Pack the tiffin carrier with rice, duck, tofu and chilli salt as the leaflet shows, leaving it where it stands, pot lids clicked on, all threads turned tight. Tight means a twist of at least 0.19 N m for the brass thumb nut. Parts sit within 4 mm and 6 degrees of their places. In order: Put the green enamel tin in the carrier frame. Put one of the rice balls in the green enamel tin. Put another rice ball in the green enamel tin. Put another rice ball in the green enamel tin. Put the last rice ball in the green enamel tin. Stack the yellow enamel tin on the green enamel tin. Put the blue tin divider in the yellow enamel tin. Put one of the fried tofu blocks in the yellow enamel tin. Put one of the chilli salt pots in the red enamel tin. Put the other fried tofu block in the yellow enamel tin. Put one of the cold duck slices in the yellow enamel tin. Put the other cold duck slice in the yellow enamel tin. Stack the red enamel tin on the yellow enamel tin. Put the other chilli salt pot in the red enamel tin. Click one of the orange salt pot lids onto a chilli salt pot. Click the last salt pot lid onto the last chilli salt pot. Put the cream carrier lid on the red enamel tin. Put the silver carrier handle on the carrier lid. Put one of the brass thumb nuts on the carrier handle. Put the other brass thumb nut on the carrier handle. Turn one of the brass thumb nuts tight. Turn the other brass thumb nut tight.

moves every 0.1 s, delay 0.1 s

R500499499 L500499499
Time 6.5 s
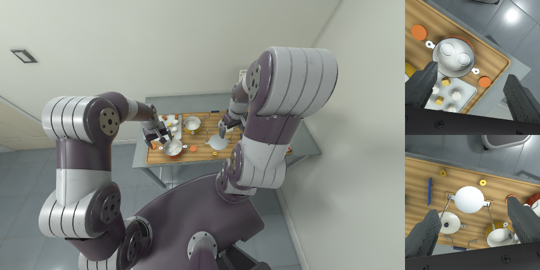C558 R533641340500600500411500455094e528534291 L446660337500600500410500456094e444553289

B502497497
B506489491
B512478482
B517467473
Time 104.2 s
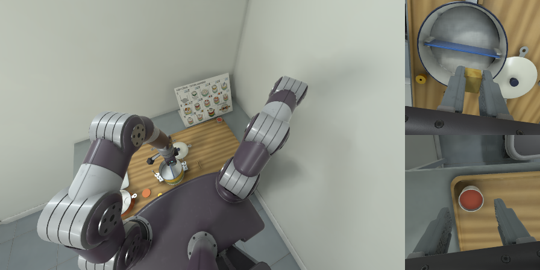C558 R568704340498600500415499447060e565577334 L457687321500600500459500591023e452567292

Re485505478
Re485504479
Re485505479
Re486504479
R499499498
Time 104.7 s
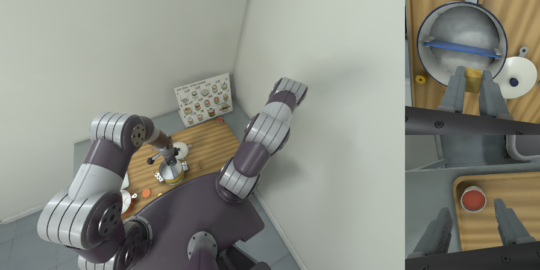C558 R568704340499600500415499448060e565577334 L457687321500600500459500591023e452567292

Re486504479 L498499498
R499499498e486504480
Re486505480
Re486505480
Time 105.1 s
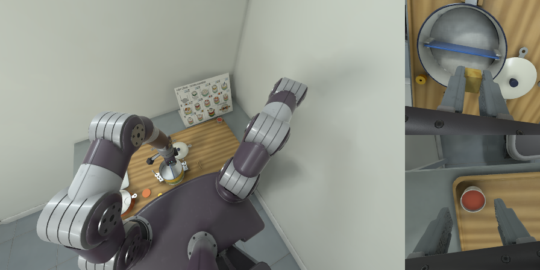C558 R568704340499600500415499448060e564577334 L457687321500600500459500591023e452567292

Re486504480
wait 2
R499506499 L499506499500499500500
R499514499 L499514499501499500500
R499522499499500500500 L499523499
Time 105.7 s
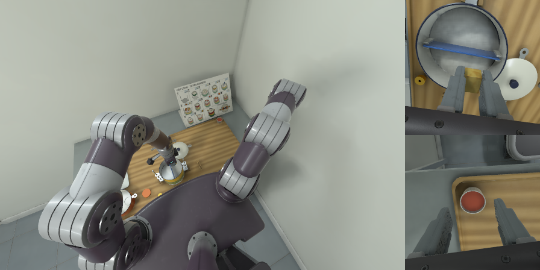C558 R568707340499600500415499447060e565580334 L457690321500600501459499591023e452569294

R499526499 L500527499
R499522499 L500524499
R499514499 L500517499
R500507499 L499509498
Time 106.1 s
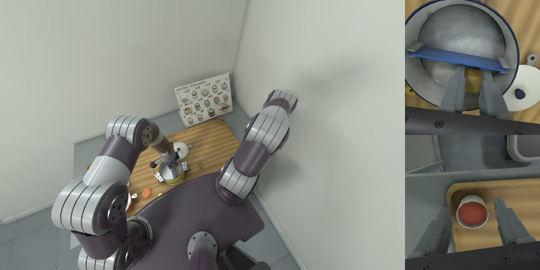C558 R568717339499600499415498447060e564589334 L457700321500600501459499591023e453578298

R500503499 L499504498
hold
hold
hold
R500499499500500499479 L500499499500500500504
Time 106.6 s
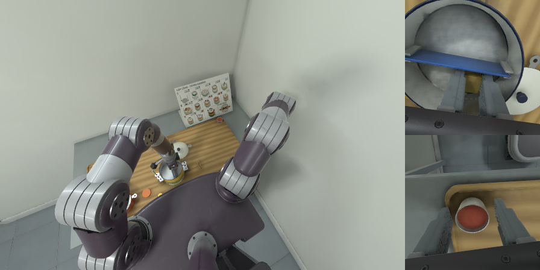C558 R568718340499600499415499448060e564590334 L457701321500600501459499591023e453579299

hold
hold
hold
hold
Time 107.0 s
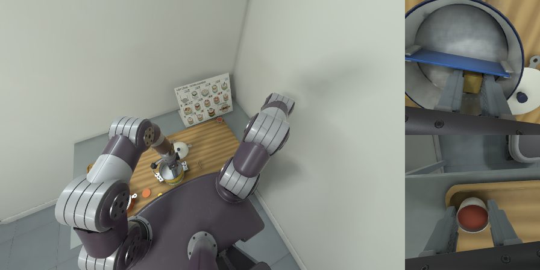C558 R568718340500600499415499447043e563591333 L457701321500600501459499591027e453579298

hold
L499491499
L499481499
L499474499
L497473498499499499500
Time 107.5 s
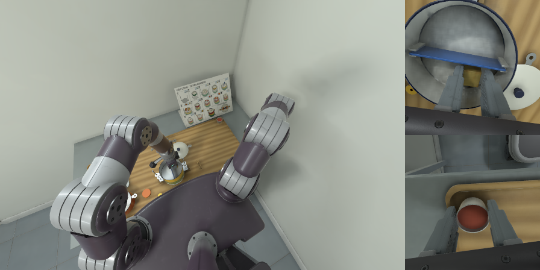C558 R568718340500600499415499447043e563591332 L457695321500600501459499591027e452573296

L490479499499497499500
L479486498500494500508
R499499499 L461492497500491500500
L447496494500488500500
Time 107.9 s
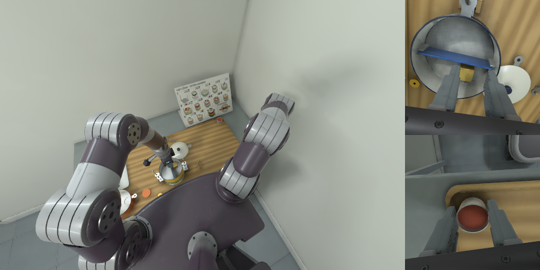C558 R568718340500600499415499448043e562591333 L448688321501600501451499587035e445567293

L441500491499487500500
L439503488499486501500
L439505486500486501500
L440507483500486501500
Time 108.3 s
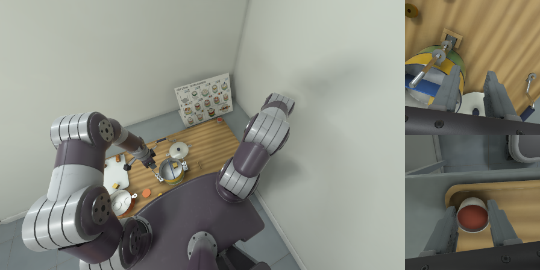C558 R568718340500600499415499447043e563591333 L423689317501600500435500576035e428568291

L441508481500486502500
L441508479500485502500
L442509477500486501500
L443511475500486501500
